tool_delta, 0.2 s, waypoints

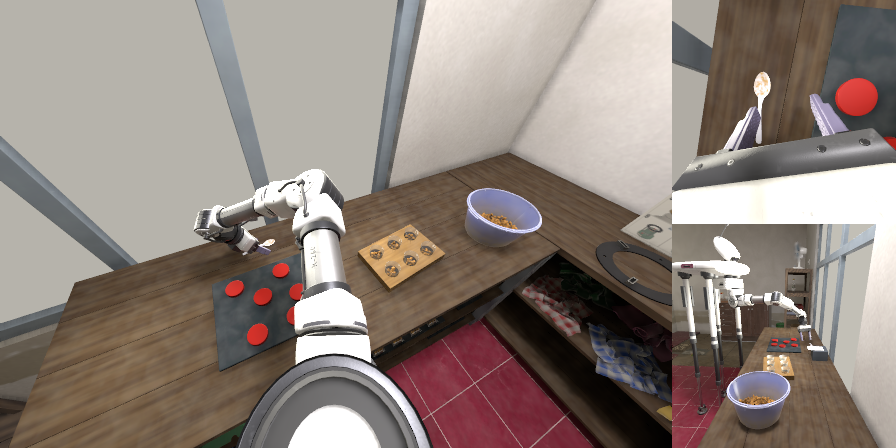R -276 635 518, 33 87 36, 74 -1 -67, 70. Base. Head -1 45. Camera 1456, 0 71 70, 100 0 0

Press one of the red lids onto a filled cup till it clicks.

R506544501510486477500 B500500500
